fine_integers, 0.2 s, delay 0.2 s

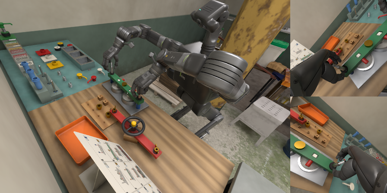R 468 -315 135, 0 0 -100, 97 24 0, 38, tips 15 20 124, 23 73 126, 7 73 125, -10 40 66, -21 39 60. L 397 -33 136, 0 0 -100, -100 1 0, 38, tips 15 -20 124, 23 -73 126, 6 -73 125, -10 -40 66, -22 -39 60. Base. Camera 674 440 605, -41 -62 -67, -88 45 13
46758,-31531,13540,19334,24729,-61,3797,1499,2013,12411,2322,7330,12552,657,7290,12514,-953,4044,6608,-2139,3913,5998,39736,-3291,13566,-22073,22305,22,3766,1498,-2048,12439,2332,-7296,12576,607,-7333,12533,-984,-4003,6588,-2166,-3902,5952,0,0,0

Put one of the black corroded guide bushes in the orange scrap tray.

46566,-31426,11349,19472,24685,65,3842,1517,1980,12410,2320,7349,12555,661,7307,12519,-954,4046,6617,-2118,3913,6024,39713,-3366,11291,-22124,22357,-29,3750,1547,-2046,12454,2330,-7315,12579,604,-7352,12538,-984,-4004,6595,-2149,-3903,5962,-1,4,0
